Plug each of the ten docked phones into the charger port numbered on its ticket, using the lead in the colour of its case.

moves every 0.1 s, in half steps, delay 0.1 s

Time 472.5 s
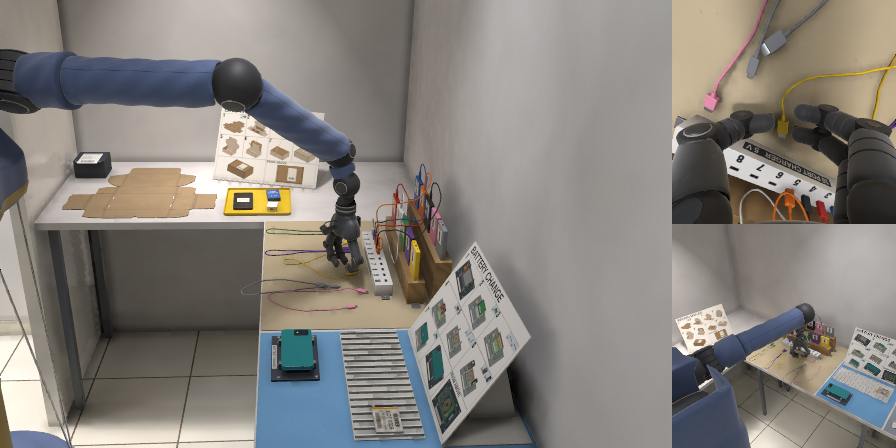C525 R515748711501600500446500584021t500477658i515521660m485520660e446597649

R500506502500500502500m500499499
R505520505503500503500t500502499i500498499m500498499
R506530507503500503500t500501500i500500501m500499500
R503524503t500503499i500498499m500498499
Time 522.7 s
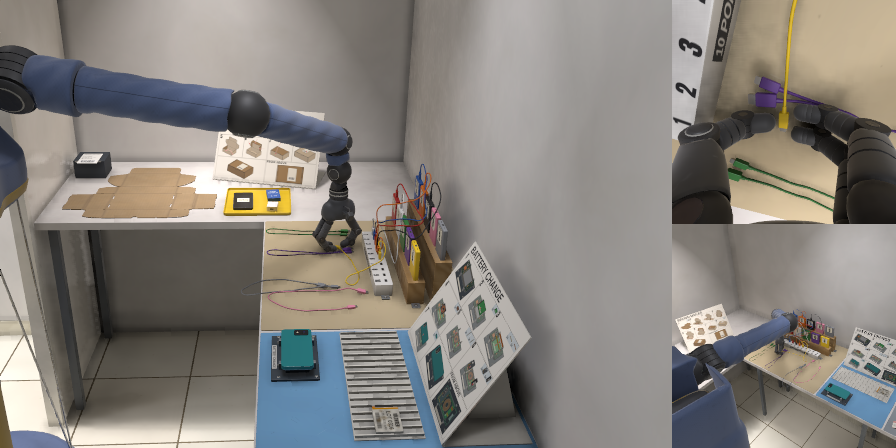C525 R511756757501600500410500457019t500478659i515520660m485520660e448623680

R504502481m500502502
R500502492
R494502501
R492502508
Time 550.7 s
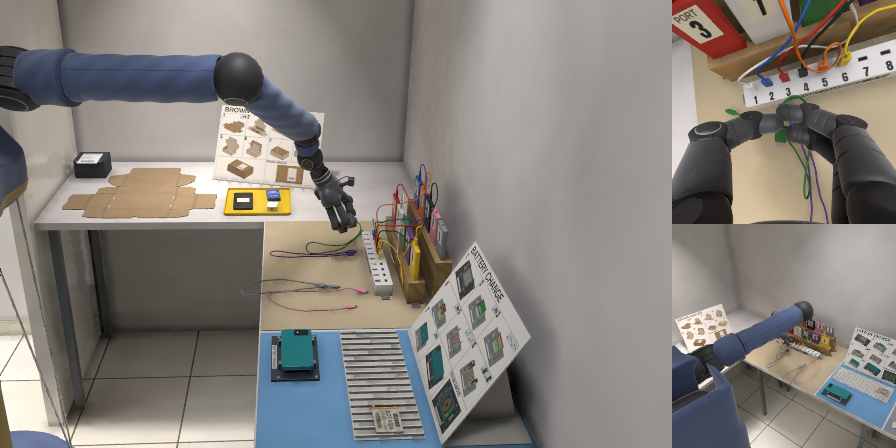C525 R521731749552584513487523403000t500488659i515500658m485513660e447594652

R506496447481466457500
R505498445482470453500
R506500441484476450500
R506500441488482451500
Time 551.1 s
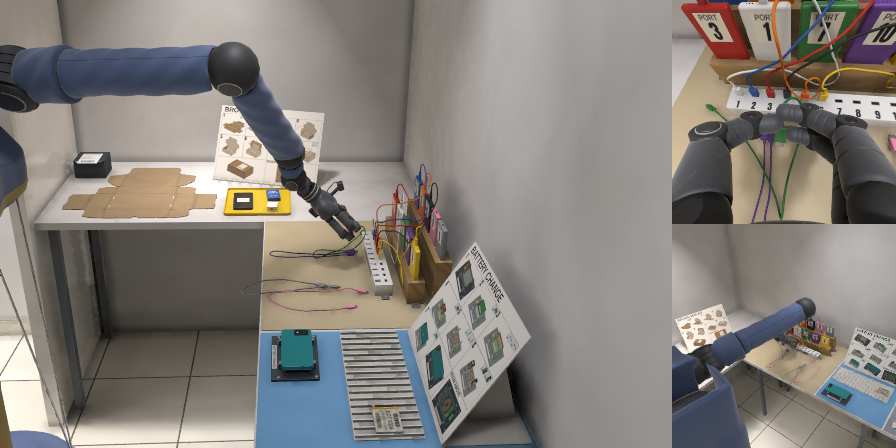C525 R524730737573566518517508402000t500488659i515500658m485513660e445588647

R506500447493488454500
R505502452494492458500
R508502455497494462500
R510500456502496465500
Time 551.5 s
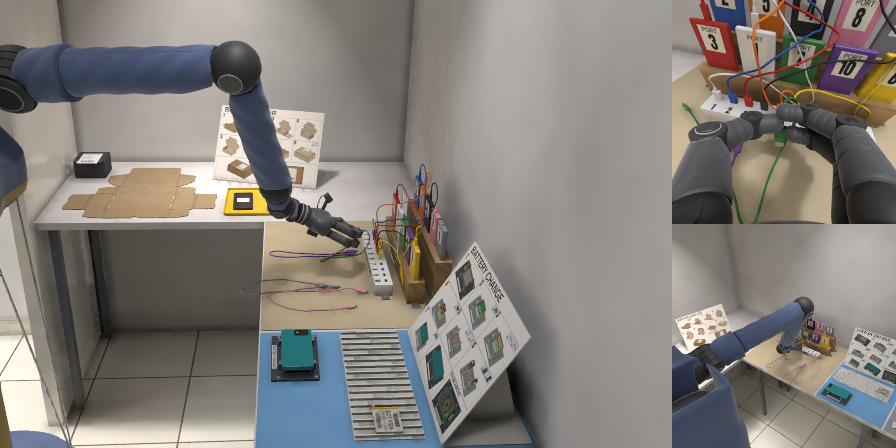C525 R526730727588542521526494404000t500488659i515500658m485513660e446588651

R512500456502498467500
R513502460502500467500
R532508461504500466500
R557514465505500468500
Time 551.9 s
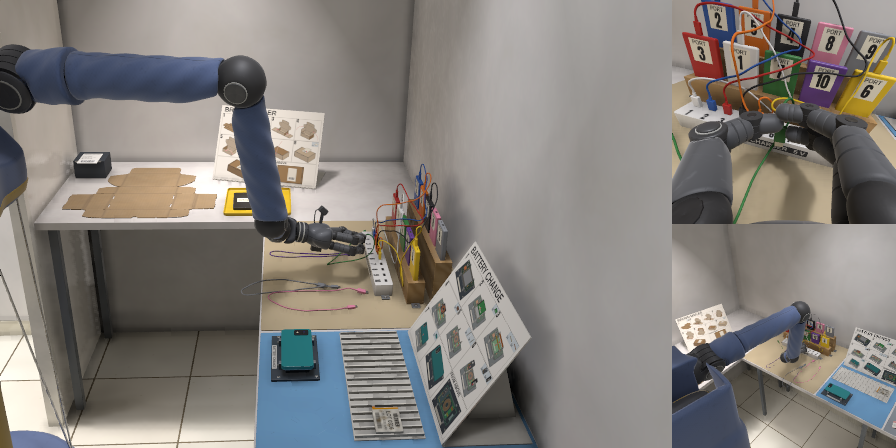C525 R529730719595523522525489404000t500488659i515500658m485513660e448597658

R567516480505500478500
R559514496503500489500
R534506504
R509498504
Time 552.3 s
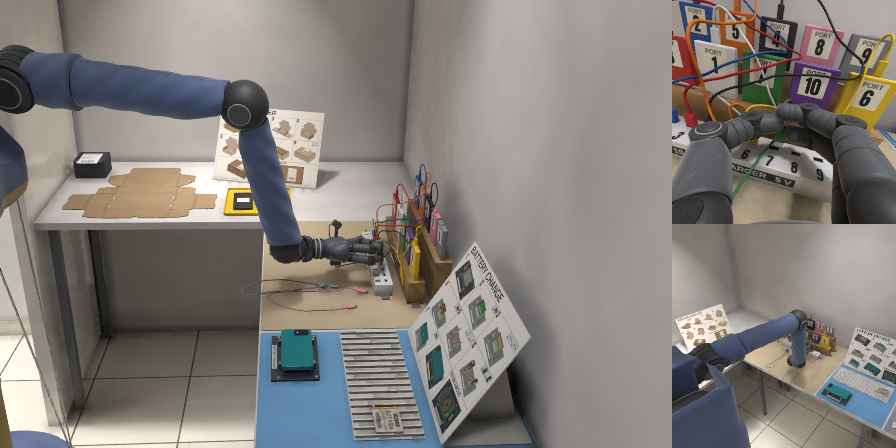C525 R544734715597508523524488404000t500488659i515500657m485513660e448612663

hold
R498496500
hold
Rt500505497i500500501m500494498
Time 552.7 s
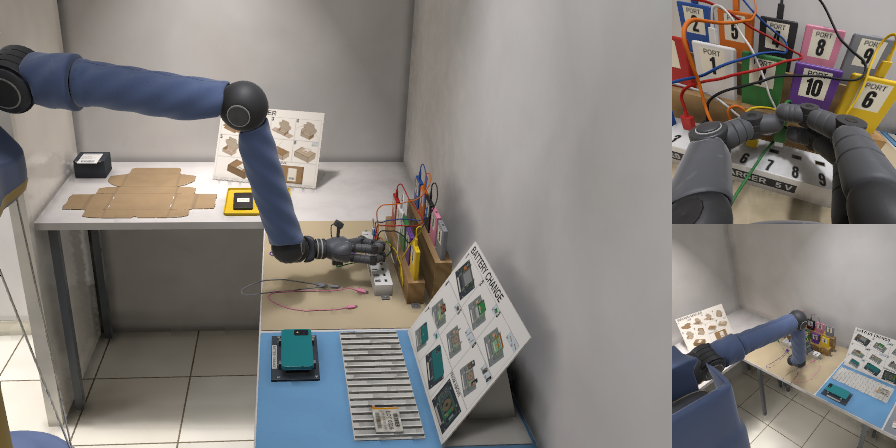C525 R544733715597508523524488404000t500488659i515500658m485513660e448613663

Rt500503498i500502501m500496499
hold
Rt500504498m500496499
hold
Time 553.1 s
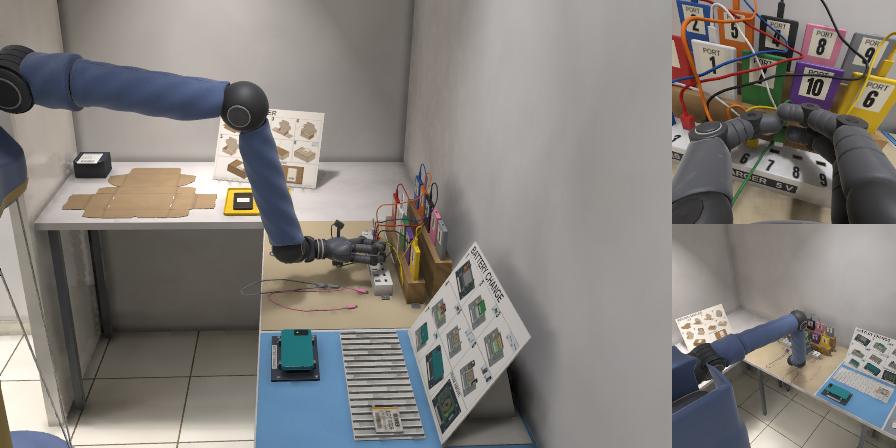C525 R544734715597508523524488404000t500488659i515501658m485513660e448613664

hold
hold
hold
hold
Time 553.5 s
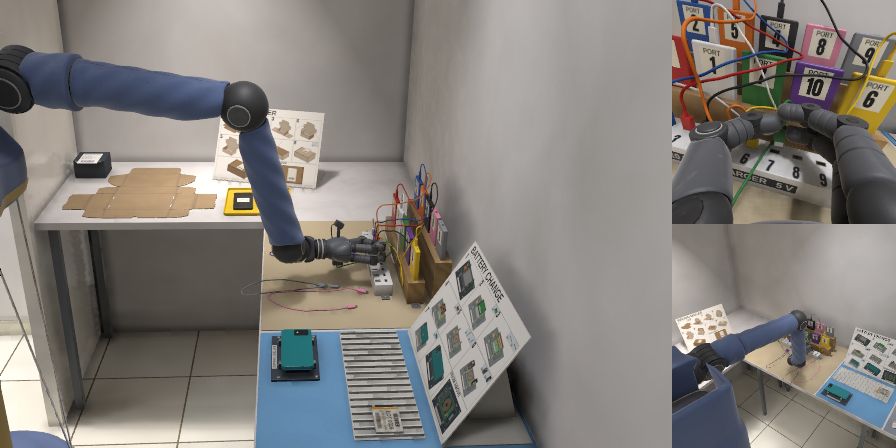C525 R544734715597508523524488404000t500488659i515502658m485513661e448613664

hold
hold
hold
hold
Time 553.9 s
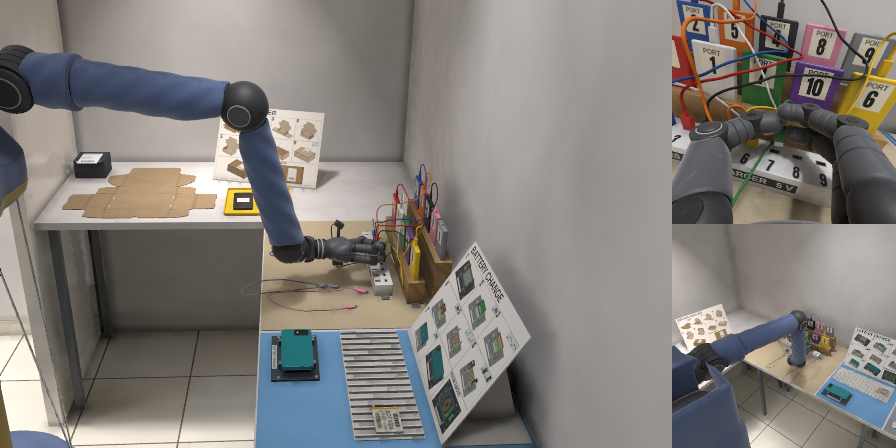C525 R544734715597508523524488404000t500488659i515502658m485513661e448613664

hold
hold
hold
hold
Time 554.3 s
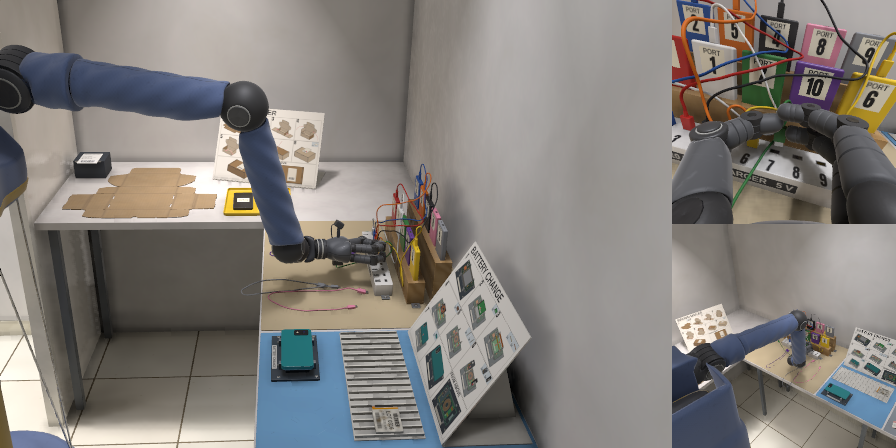C525 R544734715597508523524488404000t500488659i515502658m485513661e448613664

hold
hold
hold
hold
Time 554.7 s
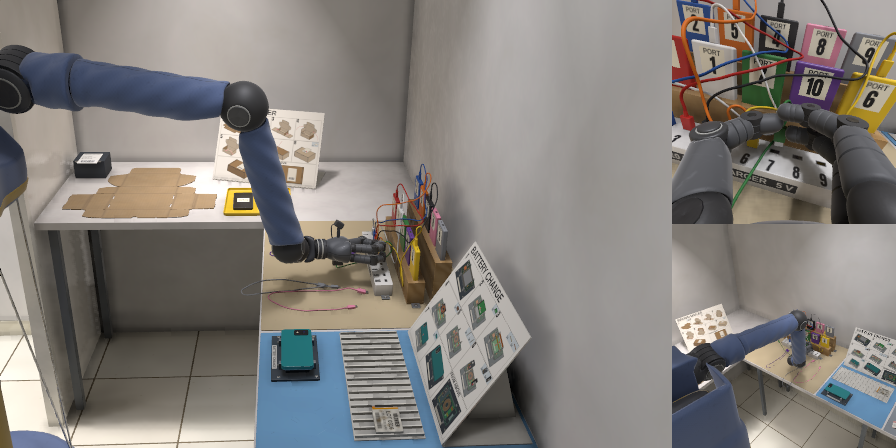C525 R544734715597508523524488404000t500488659i515502658m485513661e448613664

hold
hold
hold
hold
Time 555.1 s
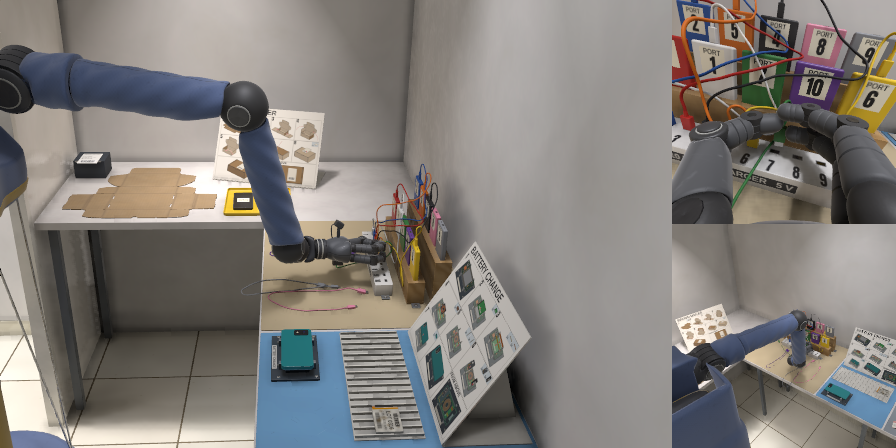C525 R544734715597508523524488404000t500488659i515502658m485513661e448613664

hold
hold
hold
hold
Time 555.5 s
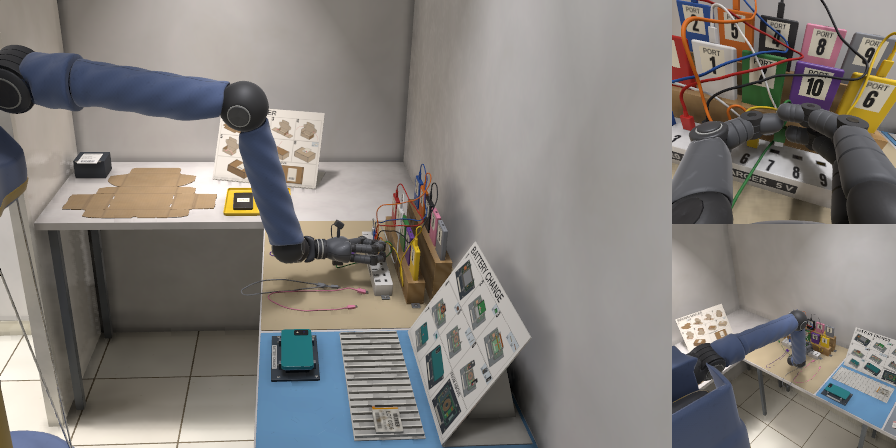C525 R544734715597508523524488404000t500488659i515502658m485513661e448613664

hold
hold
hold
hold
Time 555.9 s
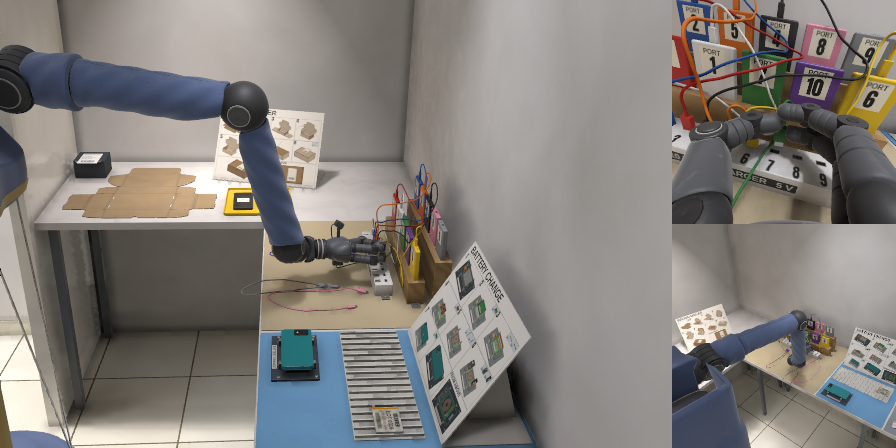C525 R544734715597508523524488404000t500488659i515502658m485513661e448613664

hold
R496498501508502498500
R495502503511504495500
R495502503507504496500
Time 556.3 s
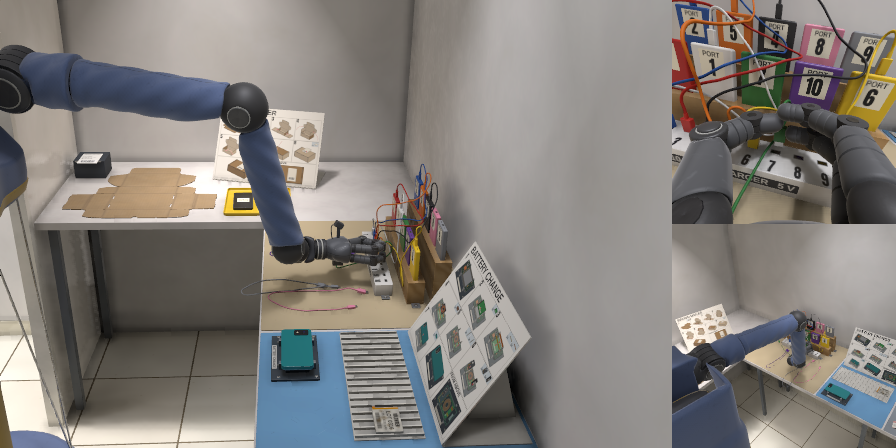C525 R544734716597506522522491403000t500488659i515502658m485513661e448614664

hold
R496494499502500500500
hold
hold
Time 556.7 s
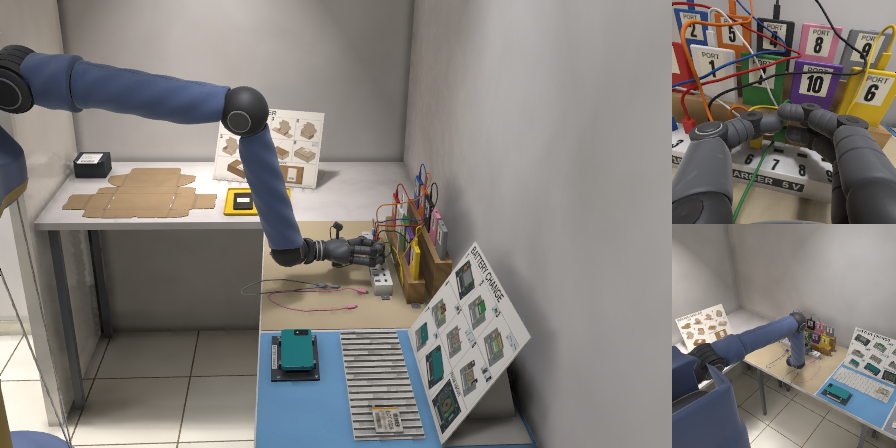C525 R544734716598505521521493402000t500488659i515502658m485513661e448617665

hold
R495500497500500498500
R493504496
R493506498
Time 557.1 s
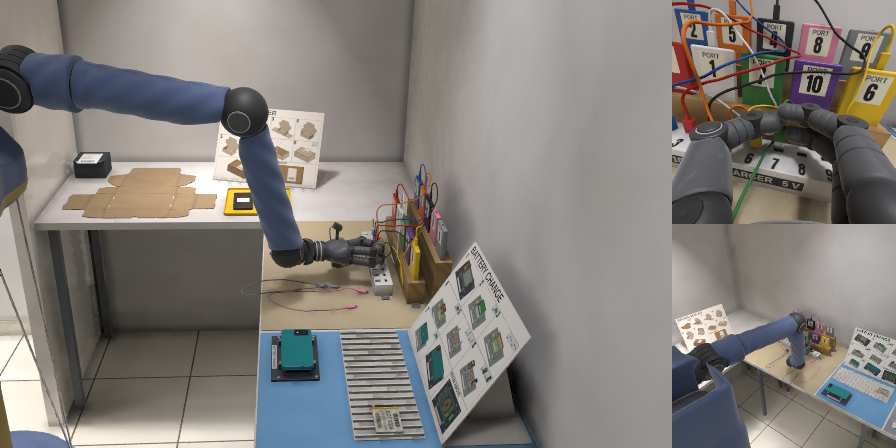C525 R544735716598504521521493402000t500488659i515502658m485513661e448617665

R496504499
R498504499
R498504499
R496504499
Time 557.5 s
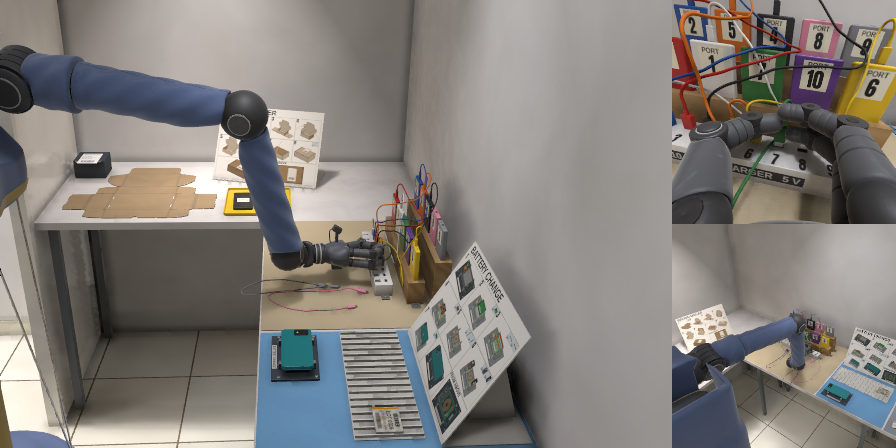C525 R544737716598504521521493402000t500488659i515502658m485513661e448619665

R496506499i500499500m500495498
R496508499t500505497m500494498
R496512499t500506496i500498499m500494497
R496512499t500507496i500498499m500493497
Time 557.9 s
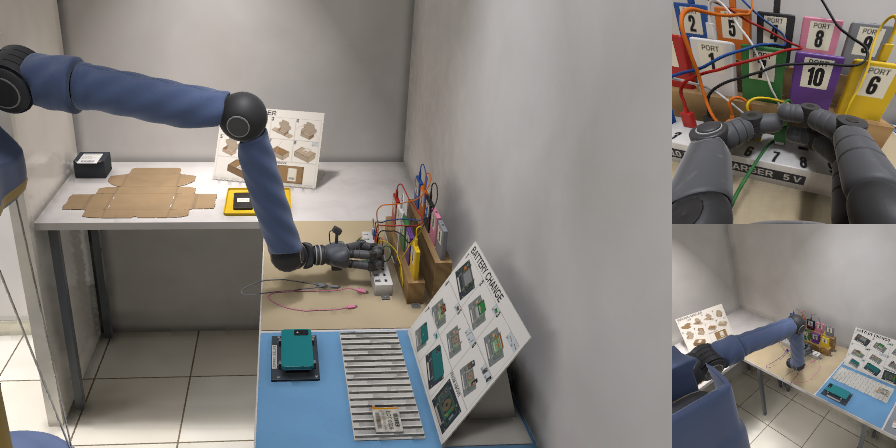C525 R544738716598504521521493402000t500488659i515501658m485513661e448620666

R496514499t500508495i500497499m500492497
R496516499
R495514497
R498496499m500492496
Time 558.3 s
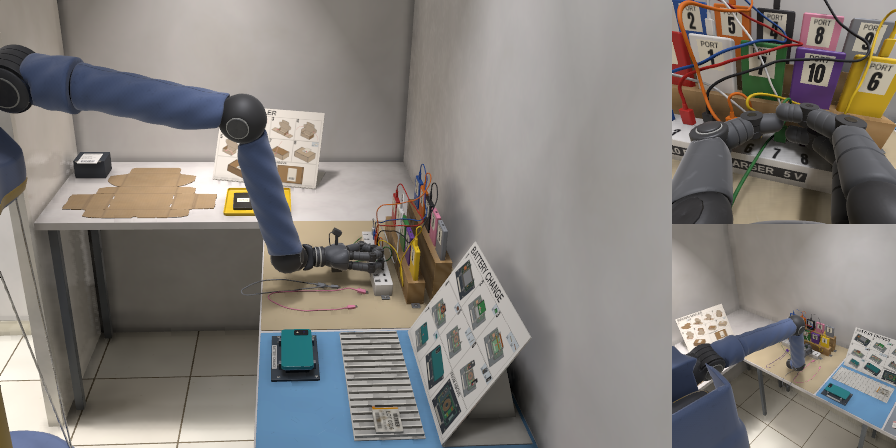C525 R544739716598504521521494402000t500488660i515500658m485513661e448622666

hold
hold
hold
R496498499
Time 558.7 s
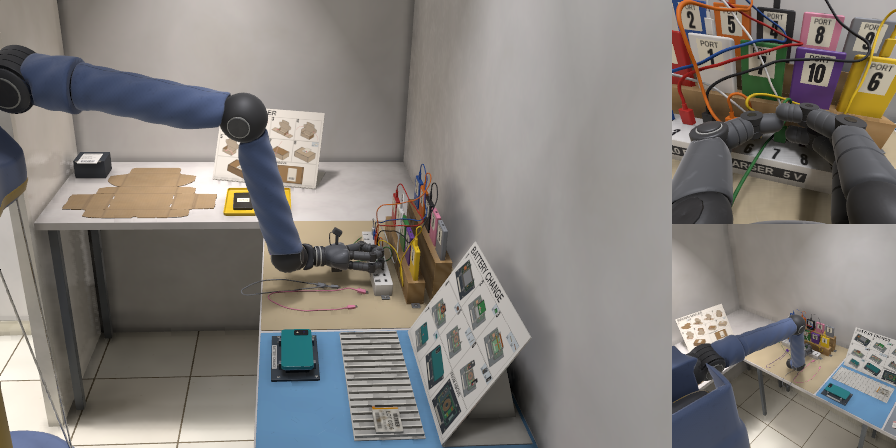C525 R544739716598504521521493402000t500488660i515500658m485513661e448621666

hold
R498496499
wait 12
Rt500507495i500500499m500493497
Rt500500497i500508501m500499498
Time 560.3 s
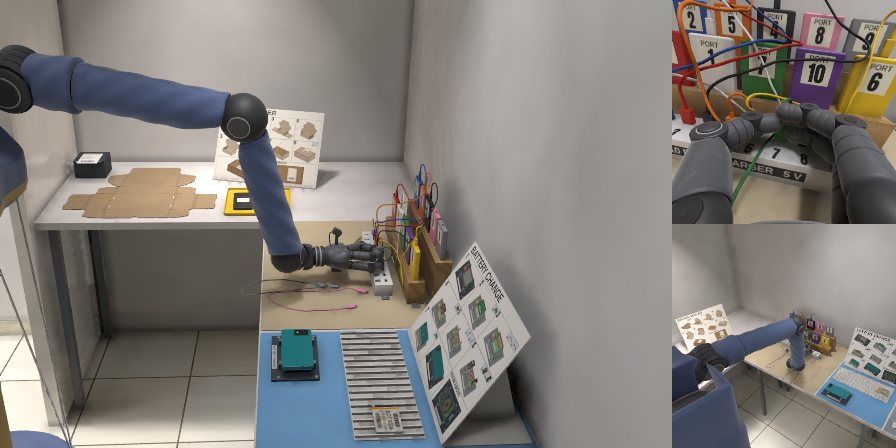C525 R544739716598504521521493403000t500488660i515500658m485513661e448621666

Rt500494499i500512501m500504499
Rt500492500i500513501m500506500
R496496499t500493501i500515502m500506501
Ri500509501
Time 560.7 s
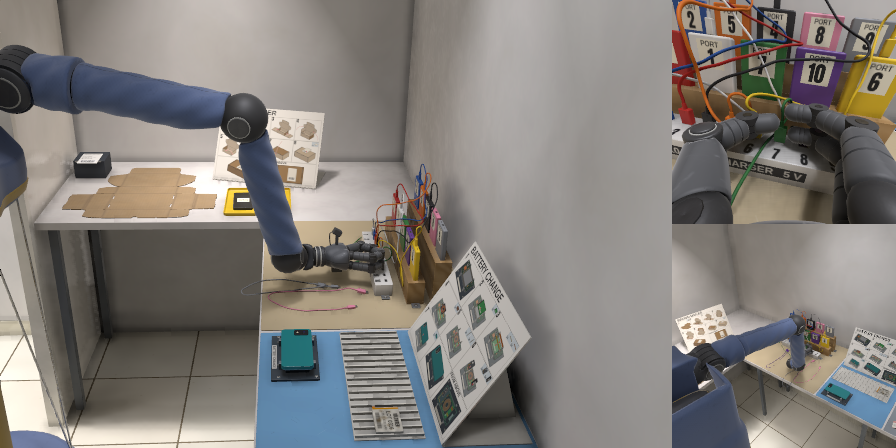C525 R544739716598504521521493403010t500482659i515512659m485517660e448621666

Rt500499500m500501500
Ri500501500
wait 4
R487494497
R474494494
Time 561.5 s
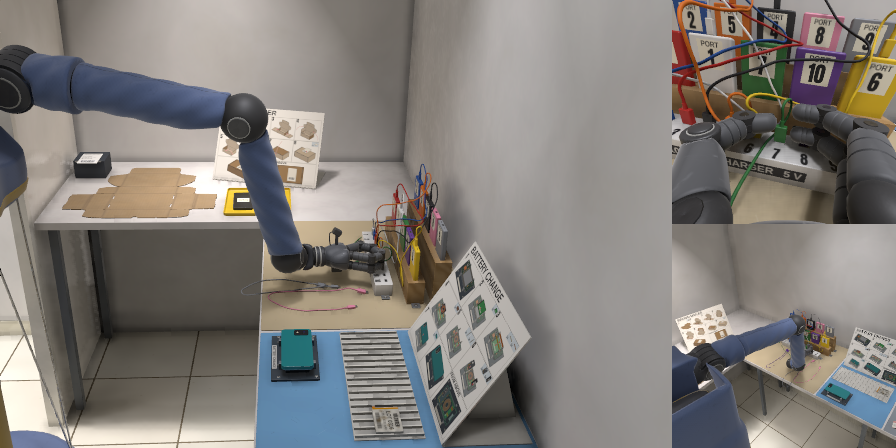C525 R544739716598504521521493403017t500480659i515519660m485519660e448621666

R456492490
R444488489
R431470488516502506500
R421446486543504516500
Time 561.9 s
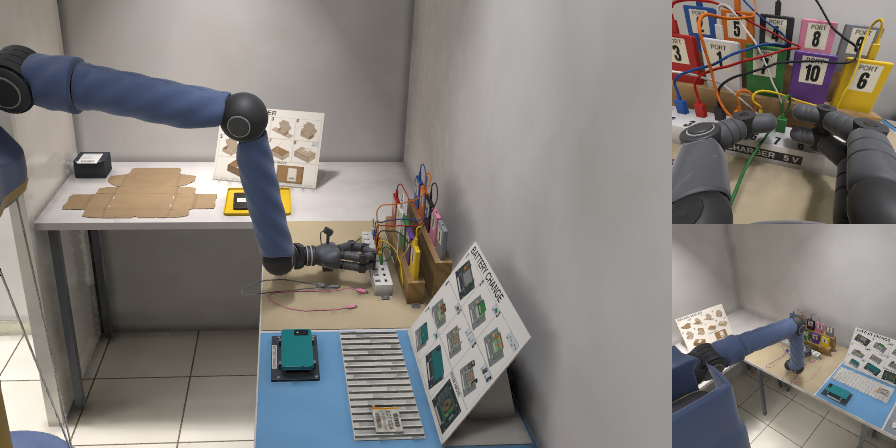C525 R537738714598505521521493402017t500480659i515519660m485519660e448620665

R426434500559506523500
R445438520562508526500
R459442533562510526500
R470458538556510526500
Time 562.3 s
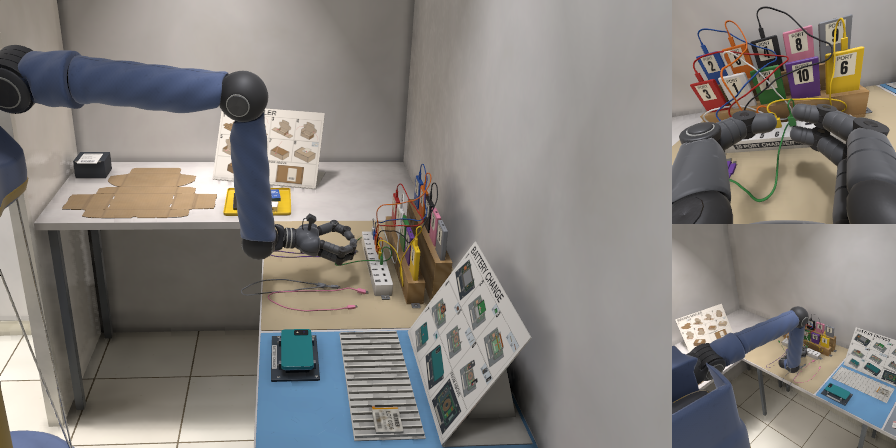C525 R521726714597514520514532406017t500480659i515519660m485519660e448604661

R482478544547510526500
R490490546543510525500
R492492545539512525500e491470469
R494492543537512524500e493476481
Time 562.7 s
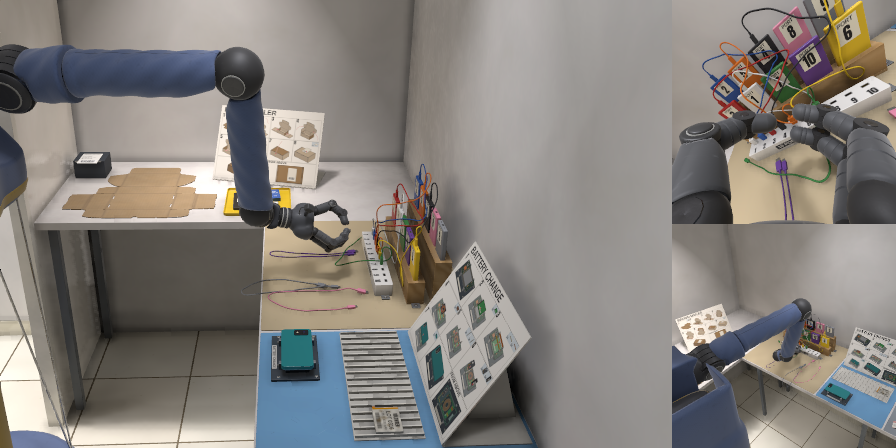C525 R517721723595523519500563422017t500480659i515519660m485519660e447591655

R493492541535512524500e494486485
R495494538530512523500
R497492538528514524500
R496494536528514522500
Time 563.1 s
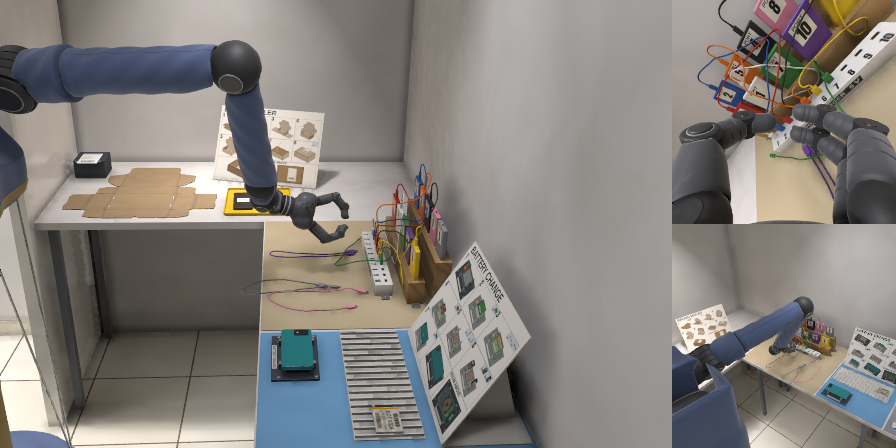C525 R516721733592536518479581445017t500480659i515519660m485519660e446587650

R496496534528514522500
R498498542529518526500
R498496550532522529500
R497494554533526533500
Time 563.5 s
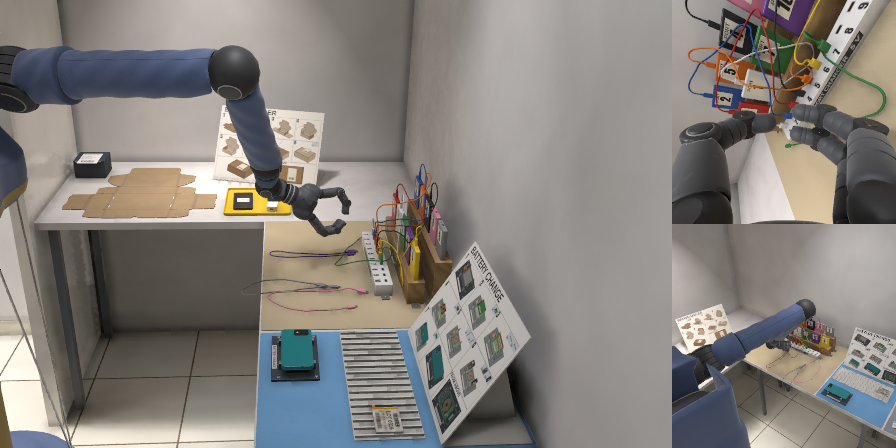C525 R516721742586548517460585467017t500480659i515519660m485519660e445590647

R497494554533528535500
R500494566533536541500
R498494585535544551500
R499496597535550557500
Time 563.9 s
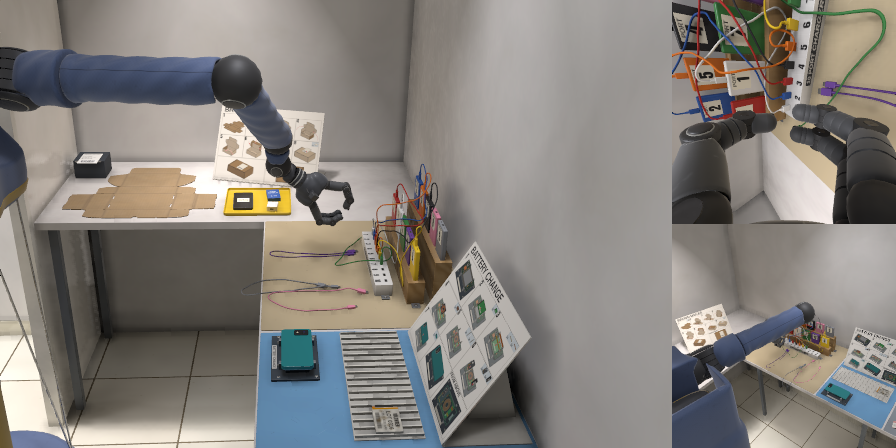C525 R515722755574566514434575499017t500480659i515519660m485519660e447597651

R503500604527554561500
R508504599519552559500
R516518572510542549500
R525530543503530536500e498548620
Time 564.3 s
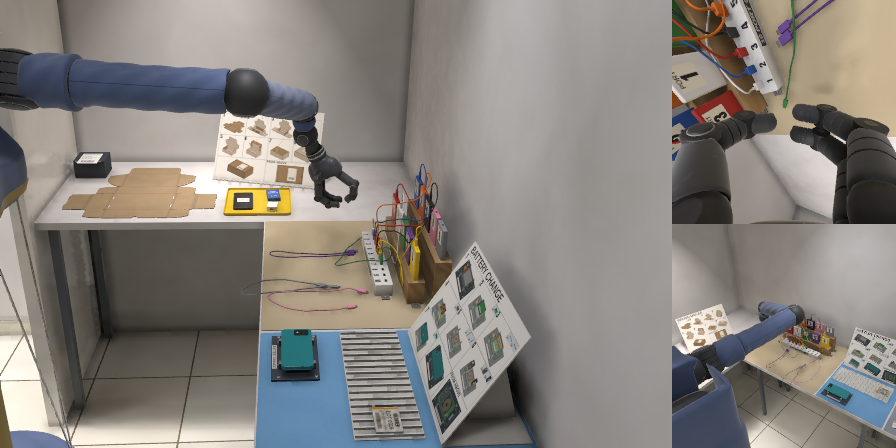C525 R515723777543590507417537541017t500480659i515519660m485519660e449608672

R529534528499524531500e493542623
R527530524500522527500e486538619
R520522516500516518500e484532594
R513518503498508511500e484522572
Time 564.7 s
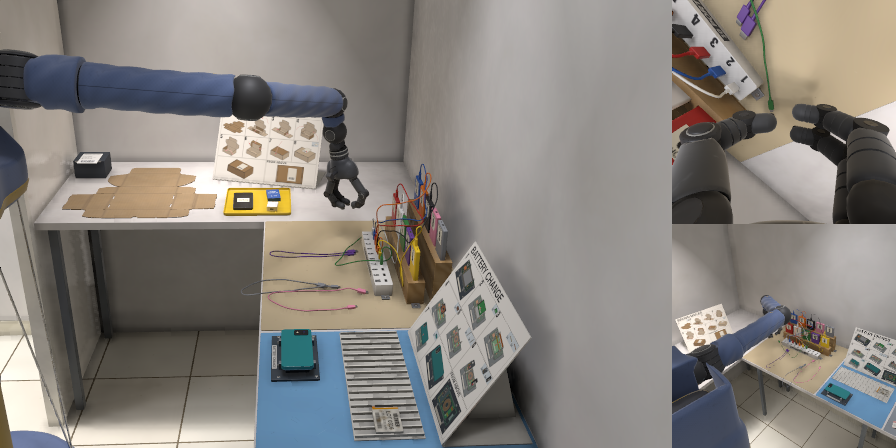C525 R521731785519598501420515559017t500480659i515519660m485519660e447616695

R512514497499504506500e488522562
R512512497499504506500e485522567
R512516497498506507500e480524577
R511516502498506507500e477528590
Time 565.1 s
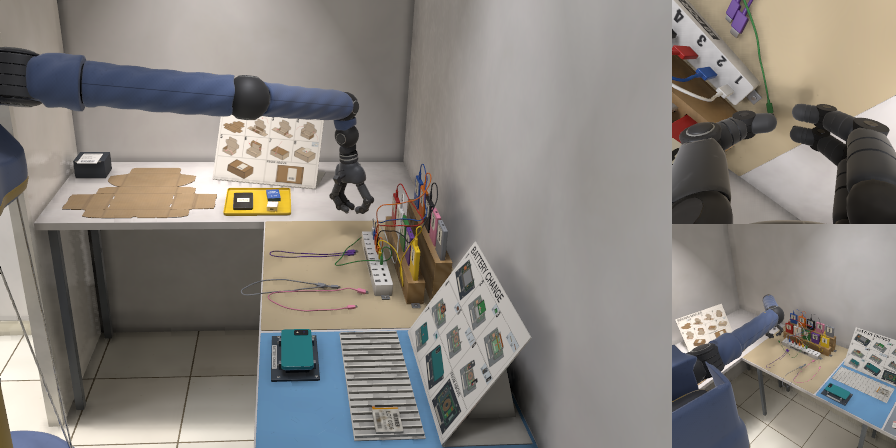C525 R524735785511599500422509562017t500480659i515519660m485519660e445619706

R511516502498506507500e470528598
R504530491497506511500e455538620
R503528489498506511500e440554644
R513502503501506504500e433554638
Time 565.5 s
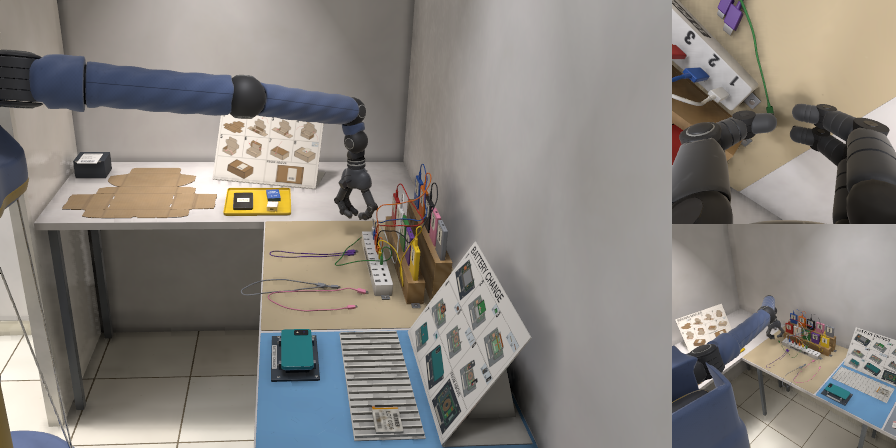C525 R527742785503600497425504566017t500480659i515519660m485519660e440623722

R512496505e449542597
R506504501499500496500e466540554
R504514491
R504520493
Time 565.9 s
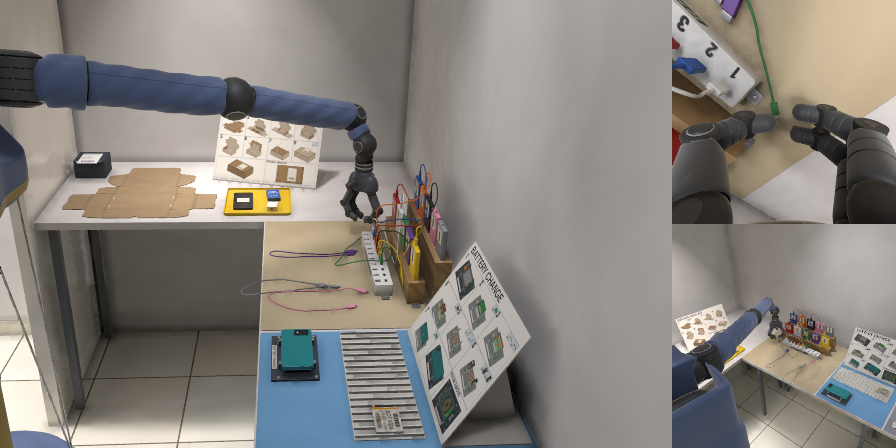C525 R532744787501600498427502568017t500480659i515519660m485519660e431629740

R502516493
hold
hold
R490494494
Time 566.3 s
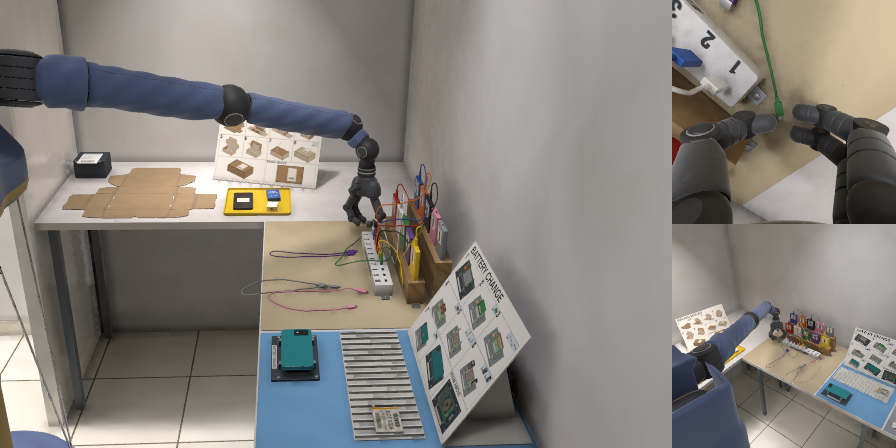C525 R534747787501600497426503568017t500480659i515519660m485519660e428635743

hold
hold
R498512492501502498500e499520494
R503526489501506498500e500526490
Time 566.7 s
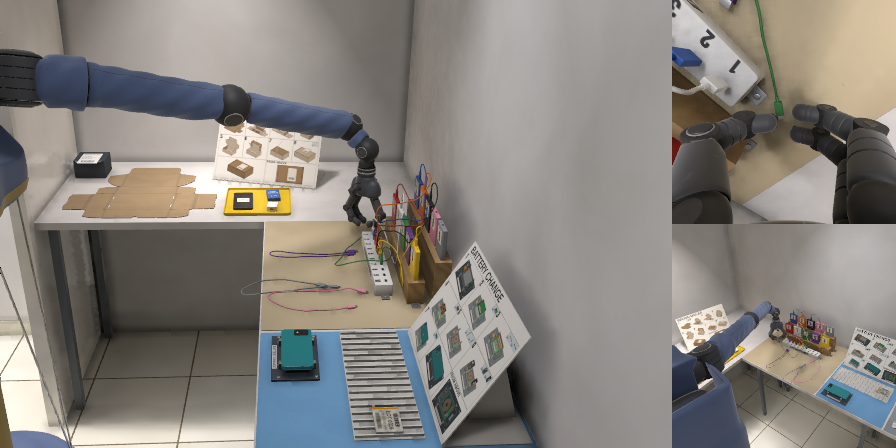C525 R534748787502600497427503568017t500480659i515519660m485519660e428635743

R499524488e498528490
R494514491
R490504494
hold
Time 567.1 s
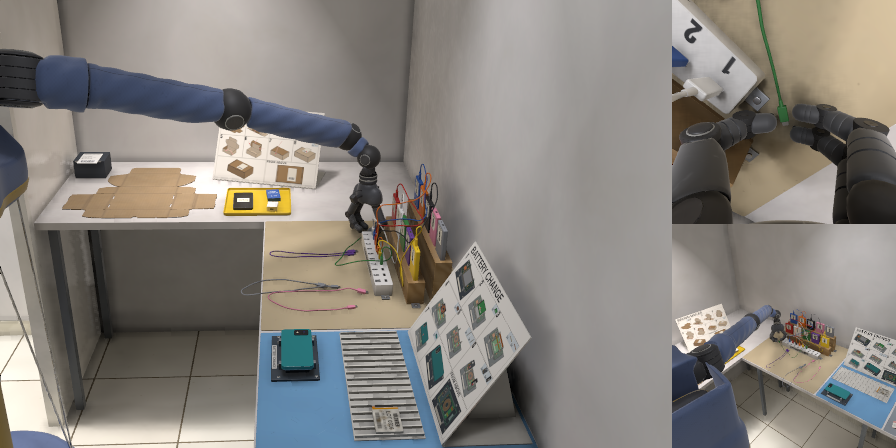C525 R535754786502600497428503570017t500480659i515519660m485519660e429637742

hold
R490494494
hold
R490498494
R490500494
